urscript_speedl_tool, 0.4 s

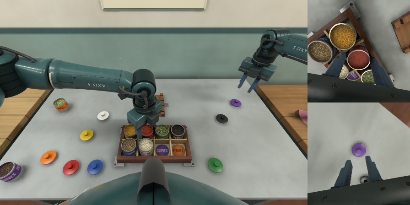R 405 396 477, 0 100 0, 71 0 -70, 32. L -26 434 284, 0 100 0, 70 0 71, 58. Base. Head 0 46. Camera 500, 0 72 70, 100 0 0

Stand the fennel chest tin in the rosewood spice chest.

speedl(in_tool([0.000, 0.000, 0.000, 0.00, 0.00, 0.00]), a=5) # right
rq_move(181) # right
speedl(in_tool([0.136, -0.059, -0.097, 0.00, 0.00, 0.00]), a=5) # left
rq_move(97) # left
set_base([0.000, 0.000, 0.000])
set_head([0.00, 0.00])
